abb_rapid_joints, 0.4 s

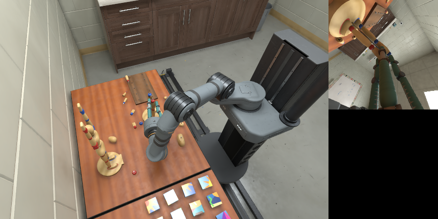R joints 19 -40 65 95 -92 116 -53, 496 -193 152, -25 -96 -14, 97 -26 3, 35. Torso joints 691. Base. Camera 668 411 920, -23 -56 -79, -93 37 0
MoveAbsJ [19.1,-40.4,65.1,94.5,-91.9,115.7,-53.5], vmax, fine, tool0;
g_MoveTo 34.8;
Set_torso [691.0];
Set_base [0.0,0.0,0.0];

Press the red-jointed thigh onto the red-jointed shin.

MoveAbsJ [19.3,-40.5,65.9,93.8,-90.9,114.1,-52.9], vmax, fine, tool0;
g_MoveTo 0.0;
